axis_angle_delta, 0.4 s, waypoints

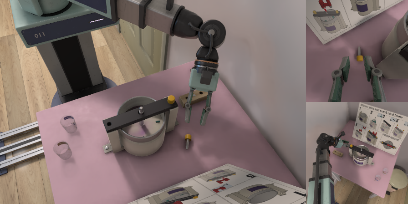R 648 268 899, 60 -42 -68, -58 -82 0, 31. Camera 892 12 1479, -49 24 -84, 41 91 3

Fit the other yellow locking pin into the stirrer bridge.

position: 0.3 -1.0 -1.7; rotation: 0.56 0.83 0.00 6.7
